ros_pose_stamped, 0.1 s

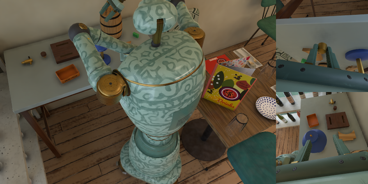R 563 -48 1108, 19 71 -68, 98 -18 8, 60. L 388 -86 870, 44 -28 -85, 53 85 -1, 25. Base. Camera -384 491 1850, 45 -38 -81, -63 -78 2
right_pose: {position: {x: 0.5634, y: -0.0483, z: 1.1080}, orientation: {x: -0.695, y: -0.598, z: -0.331, w: 0.224}}
right_gripper: {position: 0.0598}
left_pose: {position: {x: 0.3884, y: -0.0856, z: 0.8701}, orientation: {x: 0.265, y: 0.926, z: -0.077, w: 0.258}}
left_gripper: {position: 0.0246}
base: {forward: 0.0000, left: 0.0000, turn_left: 0.000}

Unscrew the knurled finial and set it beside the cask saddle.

right_pose: {position: {x: 0.5634, y: -0.0484, z: 1.1080}, orientation: {x: -0.695, y: -0.598, z: -0.331, w: 0.224}}
left_pose: {position: {x: 0.3876, y: -0.0854, z: 0.8646}, orientation: {x: 0.264, y: 0.926, z: -0.077, w: 0.258}}
left_gripper: {position: 0.0147}
base: {forward: 0.0002, left: -0.0001, turn_left: 0.000}
